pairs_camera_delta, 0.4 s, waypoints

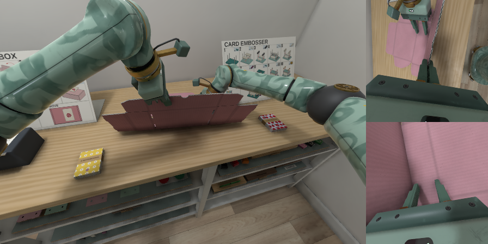R 60 -23 606, -48 69 54, -12 -66 74, 40. L -46 -63 399, 25 40 88, 11 89 -43, 3. Base. Head -16 42. Camera 407, 0 -74 -67

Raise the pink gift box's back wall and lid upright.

R: position x=+63 y=-35 z=-15 rotation rx=-2.4 ry=+2.4 rz=+16.1 grip=+39 | L: position x=+0 y=+41 z=-6 rotation rx=-14.3 ry=+0.9 rz=-1.6 grip=-2 | base forward=+0 left=+0 turn_left=+0.0 | head pan=+0.1 tilt=+0.0
